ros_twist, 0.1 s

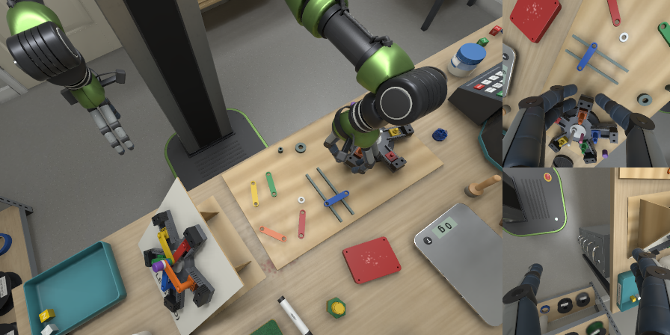R 190 -221 164, 29 0 -96, 96 0 29, 126, tips 0 -75 146, 12 74 147, -12 74 147. L 532 207 115, 18 1 -98, -88 -44 -16, 26, tips 0 22 145, 12 -21 146, -12 -22 146. Base. Camera 685 -86 697, -40 15 -90, 50 86 -8

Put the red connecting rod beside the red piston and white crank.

right_twist: {linear: {x: 0.007, y: -0.002, z: -0.002}, angular: {x: 0.00, y: 0.00, z: 0.00}}
right_gripper: {position: 0.126}
right_thumb: {thumb_x: 0.000, thumb_y: 0.000, thumb_z: 0.000}
right_index: {index_x: 0.000, index_y: 0.000, index_z: 0.000}
right_middle: {middle_x: 0.000, middle_y: 0.000, middle_z: 0.000}
left_twist: {linear: {x: 0.082, y: -0.252, z: -0.009}, angular: {x: 0.00, y: 0.18, z: 0.78}}
left_gripper: {position: 0.024}
left_thumb: {thumb_x: 0.000, thumb_y: 0.016, thumb_z: 0.010}
left_index: {index_x: 0.000, index_y: 0.000, index_z: 0.000}
left_middle: {middle_x: 0.000, middle_y: 0.000, middle_z: 0.000}
cmd_vel: {linear: {x: 0.000, y: 0.000}, angular: {z: 0.00}}
